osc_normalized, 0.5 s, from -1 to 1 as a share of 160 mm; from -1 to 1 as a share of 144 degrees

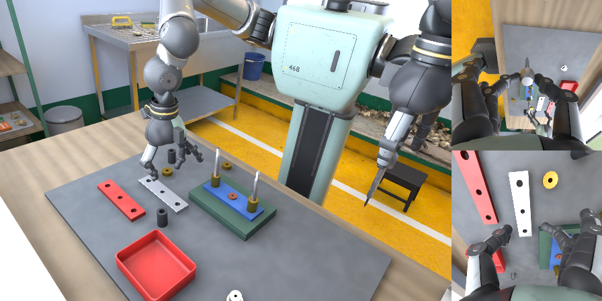R 602 -134 97, 0 0 -100, -99 11 0, 50, tips 0 -35 145, 23 90 139, 0 33 147, -23 90 139. L 514 289 296, 0 -1 -100, 99 -10 1, 20, tips 0 21 145, 23 -78 145, 0 -17 146, -23 -78 145. Base. Camera 997 300 532, -70 -47 -54, -60 80 8

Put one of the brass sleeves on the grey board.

[-0.344, 0.373, 0.499, 0.000, 0.000, 0.000, 0.20, 0.000, 0.000, 0.000, 0.000, 0.051, -0.041, 0.000, 0.000, 0.000, 0.000, 0.038, -0.029, 0.000, 0.000, 0.000, 0.000, 0.000, 0.000, 0.92, 0.000, 0.000, 0.000, 0.000, 0.000, 0.000, 0.000, 0.000, 0.000, 0.000, 0.000, 0.000, 0.000, 0.000, 0.000]
